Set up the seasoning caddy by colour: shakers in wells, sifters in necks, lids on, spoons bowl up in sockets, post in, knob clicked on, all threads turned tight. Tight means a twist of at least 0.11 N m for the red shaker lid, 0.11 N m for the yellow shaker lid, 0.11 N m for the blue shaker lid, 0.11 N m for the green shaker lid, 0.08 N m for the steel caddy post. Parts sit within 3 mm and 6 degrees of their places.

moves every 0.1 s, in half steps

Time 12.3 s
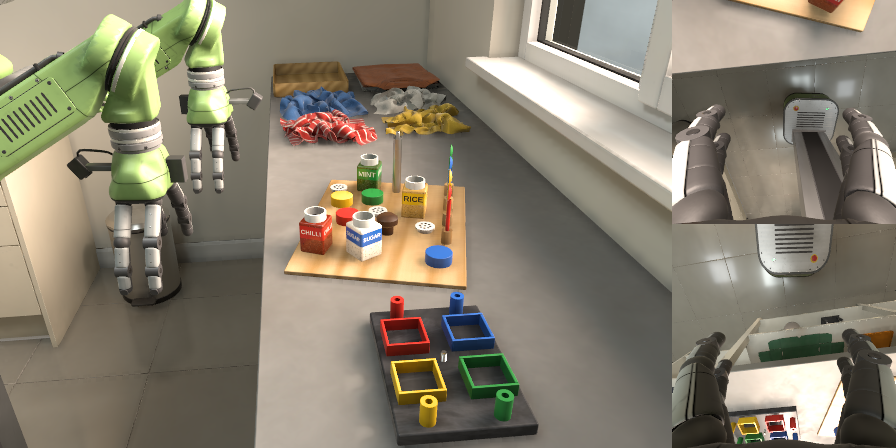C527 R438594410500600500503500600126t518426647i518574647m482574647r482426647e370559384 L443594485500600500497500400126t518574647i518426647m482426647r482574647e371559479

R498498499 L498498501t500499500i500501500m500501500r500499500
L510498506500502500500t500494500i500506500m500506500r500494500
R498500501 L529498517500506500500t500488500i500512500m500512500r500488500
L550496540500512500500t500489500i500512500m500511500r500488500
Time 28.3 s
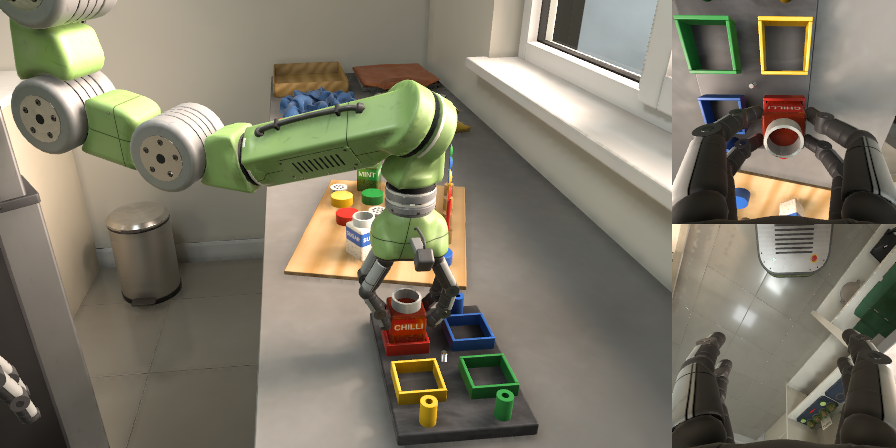C527 R410594333500600500577500564126t518426647i518574647m482574647r482426647e346559366 L519611399500600500400500493044t518530647i518469647m482470647r482530647e446561423

L495458512t500501500r500500499
L492438531t500506500i500494500m500494500r500506500
L487432553502502499500t500506500r500506500
L486442576502514499500
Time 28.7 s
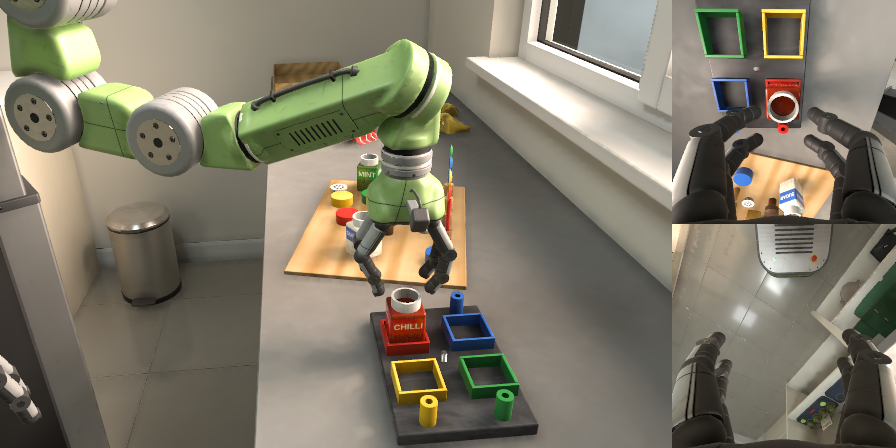C527 R411594333500600500577500564126t518426647i518574647m482574647r482426647e346559366 L517600406501600500400501494053t518535647i518465647m482466647r482534647e445556425

Re502498499 L483460592500530500500e485494529
L483478592501554502500e489510528
L485492583501574502500m500499500
L486500576501582502500
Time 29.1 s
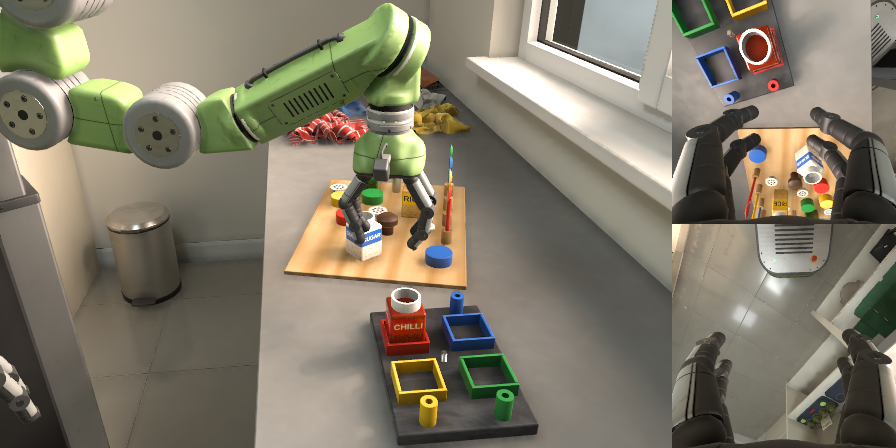C527 R410594333500600500577500564126t518426647i518574647m482574647r482426647e346559366 L514594424500600499405501531057t518537647i518464647m482464647r482536646e442557431

L485500575502582499500
L483498581502578499500e489504522
L481498592502570499500e490496523
L480500603500542500500
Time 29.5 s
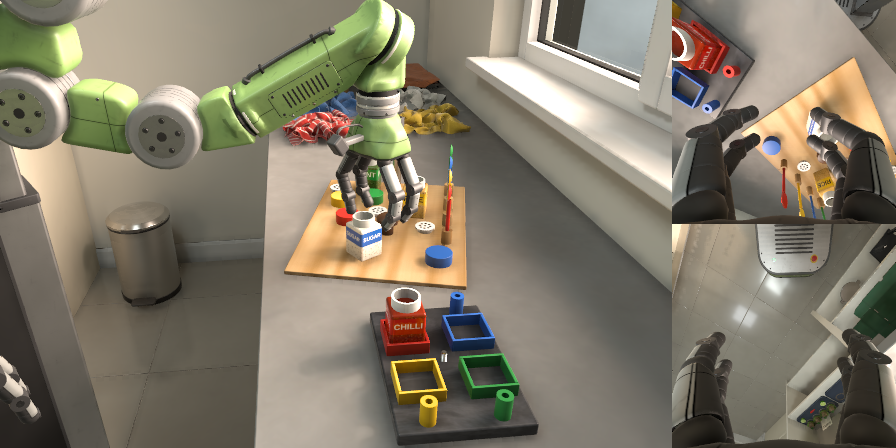C527 R410594333500600500577500564126t518426647i518574647m482574647r482426647e346559366 L511594442501600500437501578057t518537647i518463647m482463647r482536646e439558436

L480504603501516502500
L484512587
L486522564e496510516
L491526536502498499500e491508506
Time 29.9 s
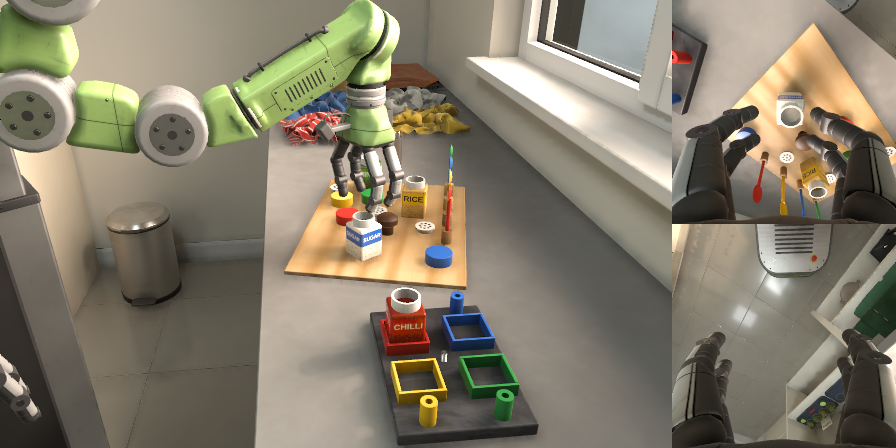C527 R410594333500600500577500564126t518426647i518574647m482574647r482426647e346559366 L508597461500600499443501582057t518537647i518463647m482463647r482536646e438560441

L495522512e494508500
L496512501
hold
L498500501
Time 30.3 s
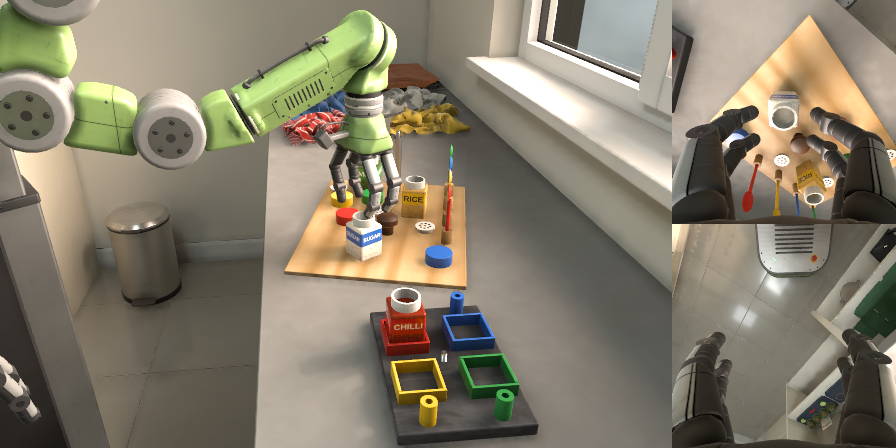C527 R410594333500600500577500564126t518426647i518574647m482574647r482426647e346559366 L508600463500600500443500582057t518537647i518463647m482463647r482536646e438561441

hold
L498502501
L498518501
L498538501e491516498
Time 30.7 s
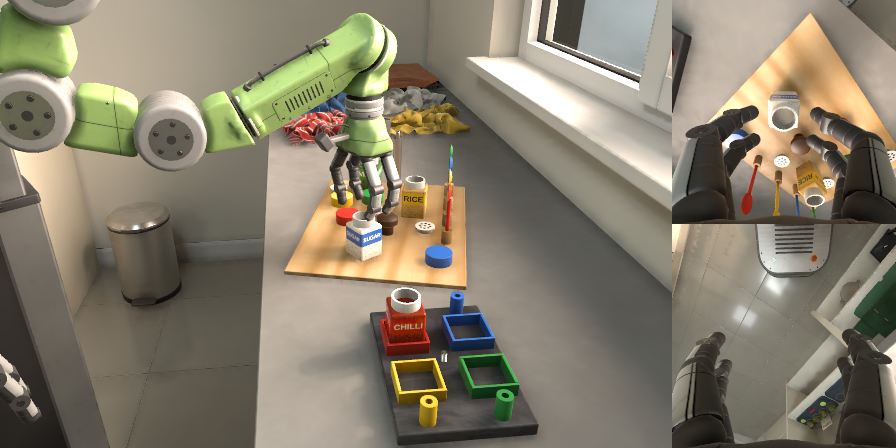C527 R410594333500600500577500564126t518426647i518574647m482574647r482426647e346559366 L508602463500600500443500582057t518537647i518463647m482463647r482536646e438562441

L496546499
L496546499t500497500i500503500m500503500r500497500
L498536501t500495500i500505500m500505500r500495500
L498522501t500495500i500505500m500505500
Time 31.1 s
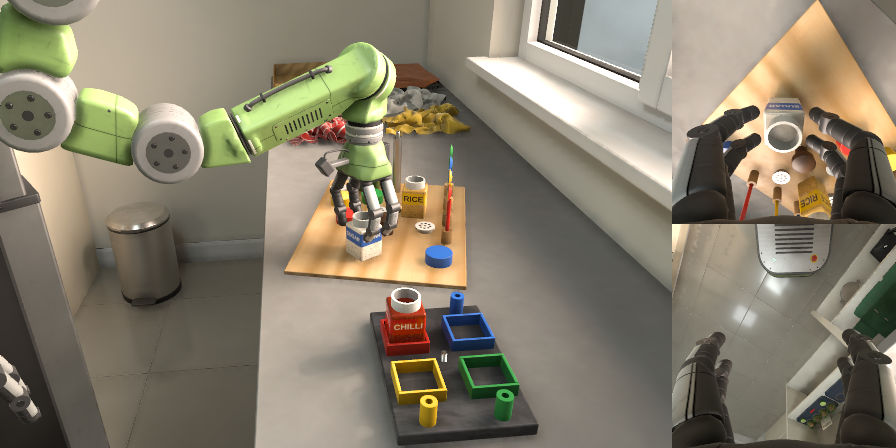C527 R410594333500600500577500564126t518426647i518574647m482574647r482426647e346559366 L508612463499600500443500582052t518534647i518466647m482465647r482534647e436567441

L498508501t500495500i500505500m500505500r500495500
Lt500495500i500505500m500505500r500495500
Lt500495500i500505500m500505500r500495500
Lt500499500i500501500m500501500r500495500
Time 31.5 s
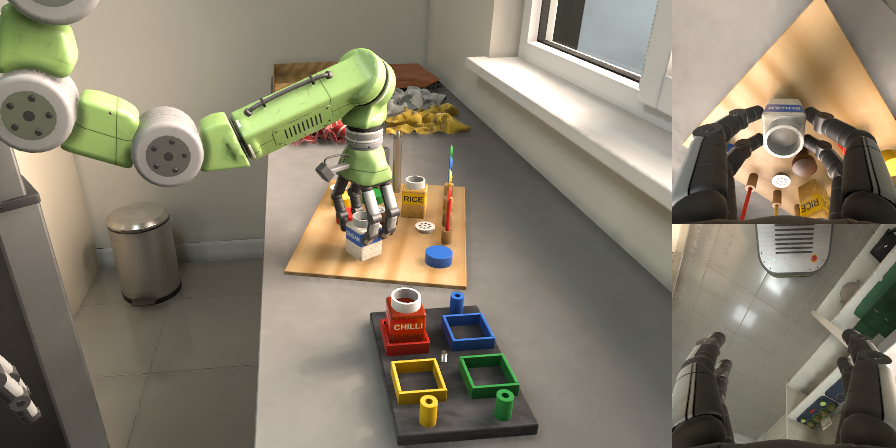C527 R410594333500600500577500564126t518426647i518574647m482574647r482426647e346559366 L508614463500600500443500582043t518529647i518470647m482470647r482530647e436567441

Lt500496499i500507499m500506499r500494499
Lt500489497i500517495m500516495r500485496
L499496498t500483494i500526491m500526491r500476492
L503484489t500482494i500526491m500526491r500475491
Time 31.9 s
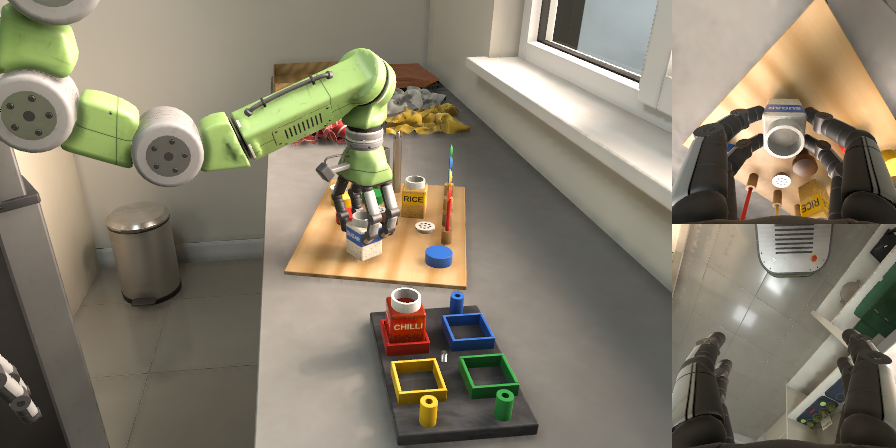C527 R411594333500600500577500564126t518426647i518574647m482574647r482426647e346559366 L508613462500600500442500582040t518528646i518472646m482472646r482528646e436567440

L510470477501502498500
L522460451502508499500
L534452427500516500500
L544452411498524501500
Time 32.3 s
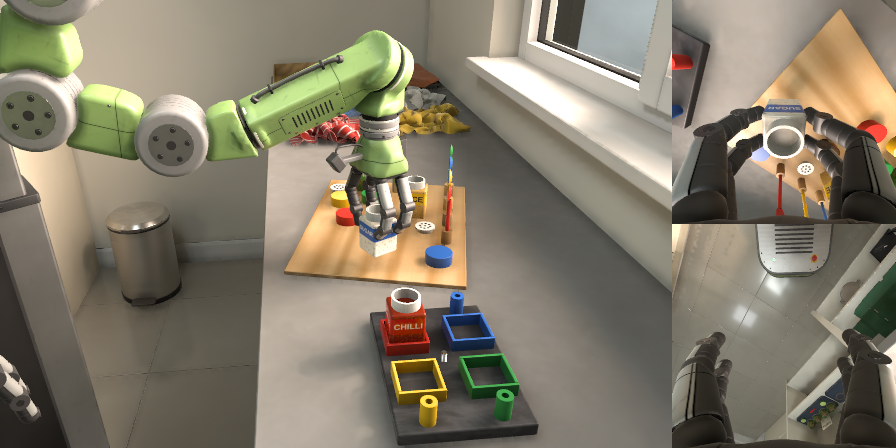C527 R410594333500600500577500564126t518426647i518574647m482574647r482426647e346559366 L514605450500600501450500586040t518528646i518472646m482472646r482528646e440563438

L549458404498528501500
L551466399499532498500
L551476397499534498500
L550488395498534501500e557492464
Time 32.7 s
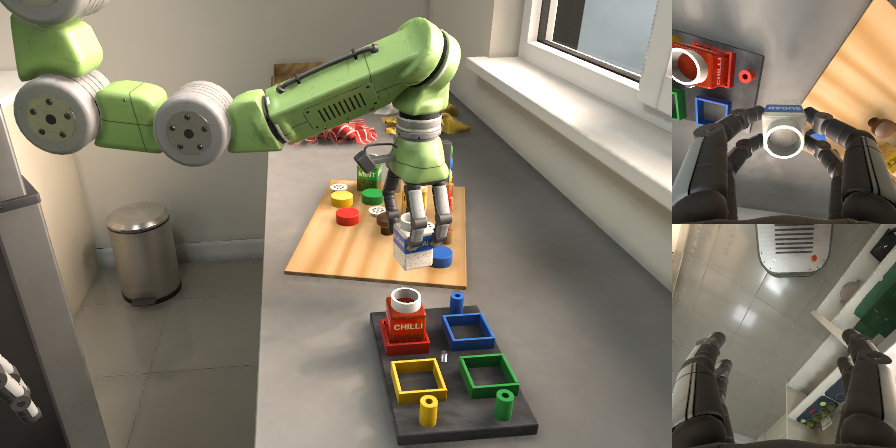C527 R411594333500600500577500564126t518426647i518574647m482574647r482426647e346559366 L526599428500600501472499596040t518528646i518472646m482472646r482528646e450557432

Re500500500 L551494397498532501500e558494461
L550498401499528498500
L548500408499522496500
L537510424498514499500
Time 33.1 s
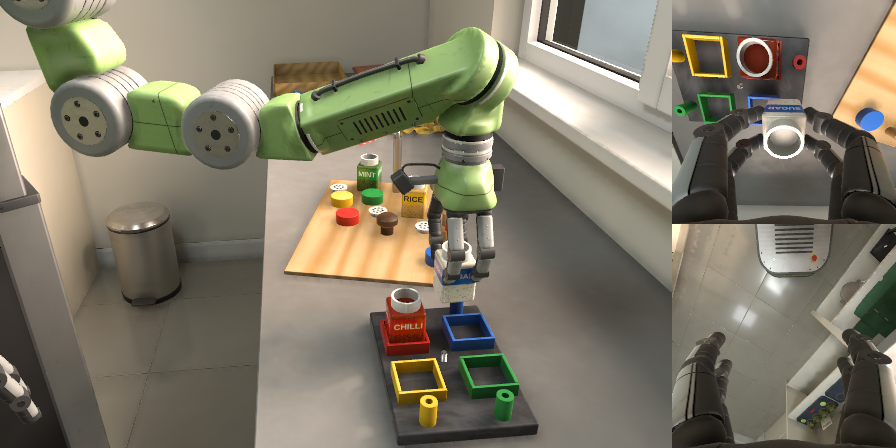C527 R411594333500600500577500564126t518426647i518574647m482574647r482426647e346559366 L537600407500600501491499600040t518528646i518472646m482472646r482528646e462554424

L526516443498506499500
L512520470
L504520491
L498512501
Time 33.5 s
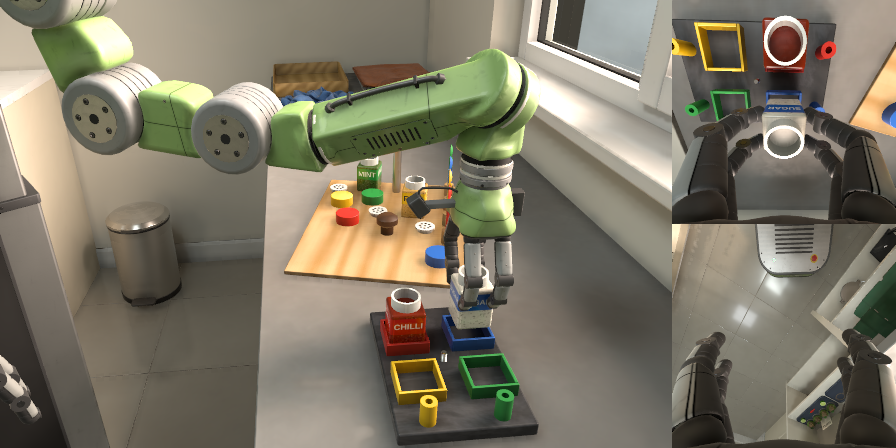C527 R411594333500600500577500564126t518426647i518574647m482574647r482426647e346559366 L540604401500600500492500600040t518528646i518472646m482472646r482528646e466554420

L496502501499500498500
hold
hold
L498498501
L498500501
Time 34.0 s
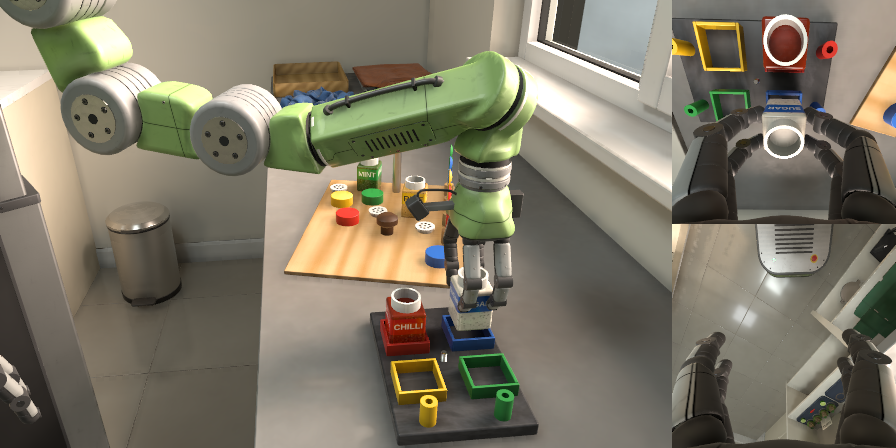C527 R410594333500600500577500564126t518426647i518574647m482574647r482426647e346559366 L540605401500600500492500600040t518528646i518472646m482472646r482528646e466555420

L498504501
L498506501
L498506501
L498506501
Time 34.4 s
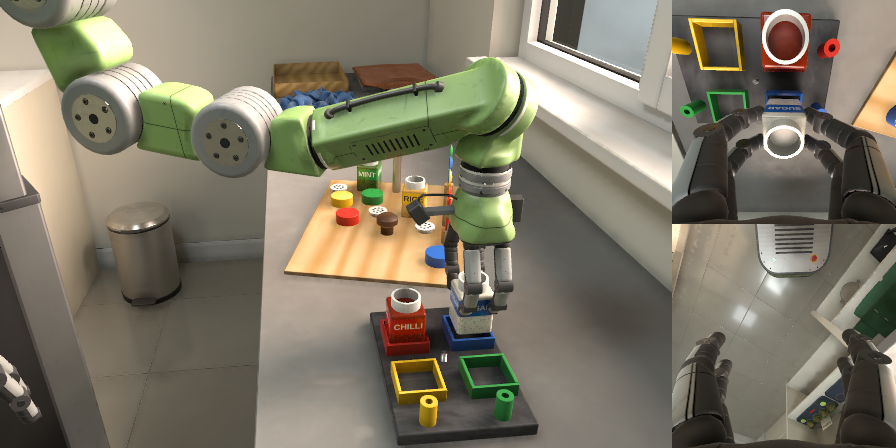C527 R411594333500600500577500564126t518426647i518574647m482574647r482426647e346559366 L540606401500600500492500600040t518528646i518472646m482472646r482528646e466556420

L496506501
L496506501
L498508501
L498508501
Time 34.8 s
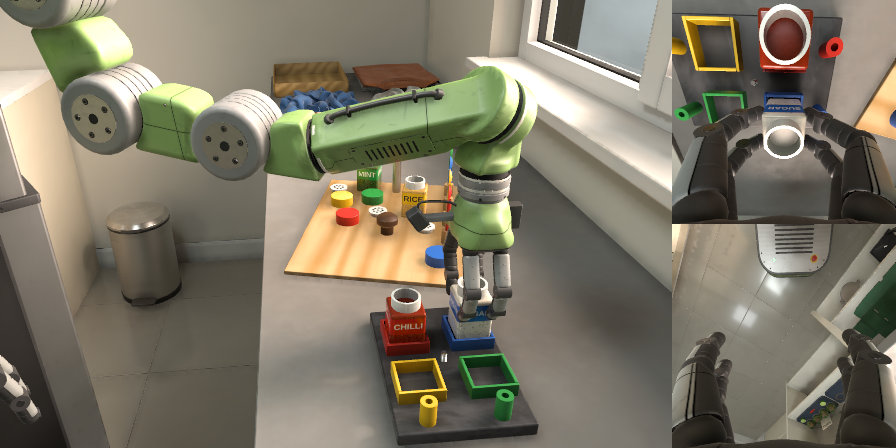C527 R410594333500600500577500564126t518426647i518574647m482574647r482426647e346559366 L540609401500600500492500600040t518528646i518472646m482472646r482528646e466557420

L498506499
L498508499
L498508501
L498506501
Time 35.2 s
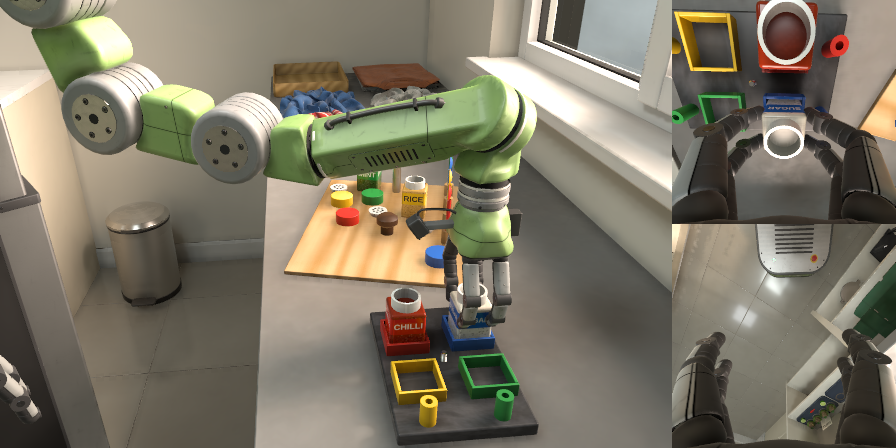C527 R411594333500600500577500564126t518426647i518574647m482574647r482426647e346559366 L540611401500600500492500600040t518528646i518472646m482472646r482528646e466558420

L496504501
L496502501
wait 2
Lt500491498i500513497m500513497r500487497
Lt500501500i500501500m500501500r500499500
L498500501i500499500m500499500r500501500
L498496501t500501500i500499500m500499500r500501500
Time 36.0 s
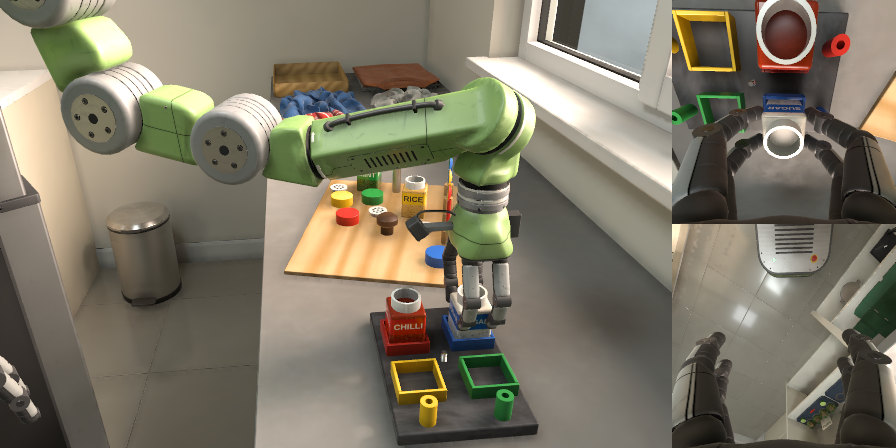C527 R410594333500600500577500564126t518426647i518574647m482574647r482426647e346559366 L540611401500600500492500600043t518529646i518470647m482470646r482529646e466558420

L496476501t500502500i500498500m500498500r500502500
L496454501t500500499i500501500m500500499r500500499
L497438503500502500500t500506500i500494500m500495500r500506500
L493436512500504500500m500495500r500506500
